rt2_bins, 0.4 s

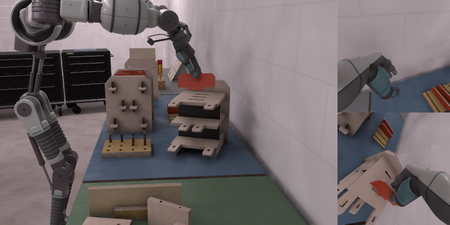R 765 -606 335, 40 -44 -81, 41 87 -27, 4, tips 21 45 153, 33 69 155, 9 70 154. L 811 356 416, -1 -47 -88, -100 2 -1, 42, tips 21 -27 153, 34 -89 154, 9 -89 154. Base. Camera 549 -2011 565, 7 96 -26, 100 -7 -1

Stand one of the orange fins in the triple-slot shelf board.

0 128 125 110 128 128 132 255 128 128 128 128 128 128 128 128 128 128 128 128 128 128 128 165 128 128 128 128 128 128 128 128 128 128 128 128
